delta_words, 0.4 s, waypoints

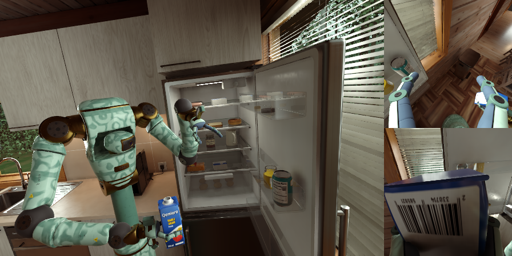R -85 381 460, 100 -1 8, -8 0 100, 40, tips 0 -28 96, 0 23 96. L 40 155 559, 47 58 -67, -81 -2 -58, 78, tips 0 44 96, 0 -44 97. Camera 1661, -2 20 98, 99 12 0

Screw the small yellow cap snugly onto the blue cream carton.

R right 1 up 1 away 2 tipaway 0 close 15t500520496i500471489 L right 81 up 87 away 110 tipaway 5 ccw 24 tipleft 6 open 1t500501500i500500500
